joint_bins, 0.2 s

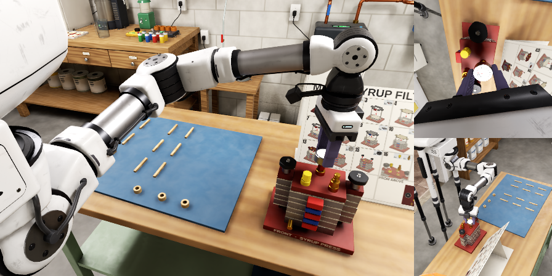R joints -2 98 79 88 82 101 164, 647 -372 197, 0 0 -100, 95 32 0, 39. Torso joints 650. Base. Camera 130 -317 567, 76 32 -57, 37 -93 -3

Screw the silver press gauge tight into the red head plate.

128 128 128 128 128 128 128 113 128 128 128 128
